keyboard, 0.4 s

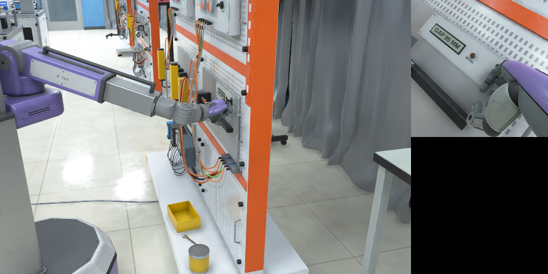R 77 528 1530, 54 72 44, 56 -69 46, 5, tips 18 31 104, 18 64 105, 6 36 87, -9 31 79, -18 32 70. Camera 1356, 0 37 93, 100 1 0

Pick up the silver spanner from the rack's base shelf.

> a37 f27 s2 k2 j2
